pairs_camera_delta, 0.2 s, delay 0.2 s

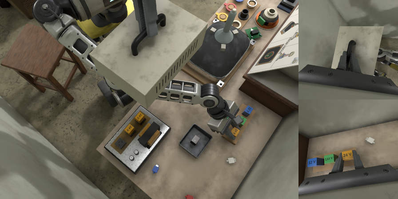R 306 119 838, 57 63 53, -59 76 -26, 27. L -2 -137 452, 14 83 54, -65 -33 68, 12. Base. Camera 1620, -5 -37 -93

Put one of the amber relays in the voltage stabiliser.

R: position x=-3 y=-8 z=-22 grip=-27 | L: position x=+0 y=-1 z=-1 rotation rx=-0.1 ry=+0.0 rz=+0.0 grip=-12 | base forward=+0 left=+0 turn_left=+0.0
